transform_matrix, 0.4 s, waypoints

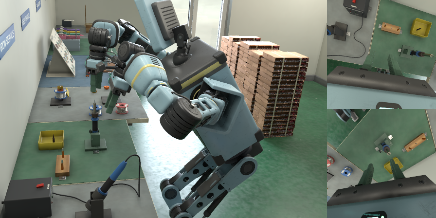R 499 12 257, 7 3 -100, 43 90 5, 47. L 467 255 264, 36 0 -93, 1 -100 0, 38. Base. Camera 567 1409 728, -23 -90 -37, -97 23 6
right matrix: -0.898 0.434 0.069 0.499 0.437 0.899 0.027 0.012 -0.050 0.054 -0.997 0.257; gripper: 0.047
left matrix: 0.933 0.011 0.359 0.467 0.012 -1.000 -0.001 0.255 0.359 0.005 -0.933 0.264; gripper: 0.038
base: 0.000 0.000 0.000

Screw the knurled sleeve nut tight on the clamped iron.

right matrix: -0.924 0.293 0.247 0.477 0.322 0.943 0.085 -0.080 -0.208 0.158 -0.965 0.259; gripper: 0.058
left matrix: 0.933 0.011 0.359 0.467 0.012 -1.000 0.000 0.254 0.359 0.004 -0.934 0.264
